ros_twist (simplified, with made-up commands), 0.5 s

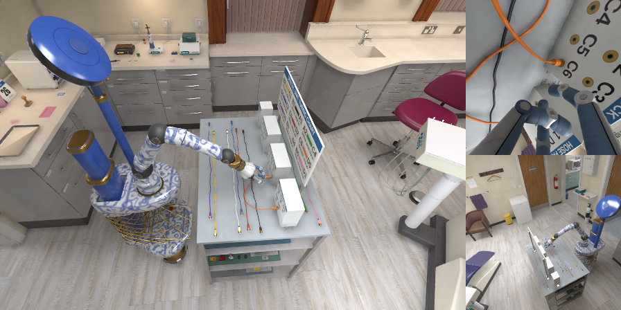R 704 -125 979, 72 -12 -69, 68 -10 73, 26, tips 0 29 103, 15 9 147, -15 8 147. Base. Camera 485 -796 1968, 6 65 -75, 100 -8 2

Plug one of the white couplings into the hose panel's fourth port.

twist: {linear: {x: -0.070, y: -0.110, z: 0.009}, angular: {x: 0.00, y: 0.01, z: -0.69}}
gripper: {position: 0.026}
thumb: {thumb_x: 0.000, thumb_y: 0.000, thumb_z: 0.000}
index: {index_x: 0.000, index_y: 0.000, index_z: 0.000}
middle: {middle_x: 0.000, middle_y: 0.000, middle_z: 0.000}
cmd_vel: {linear: {x: 0.000, y: 0.000}, angular: {z: 0.000}}
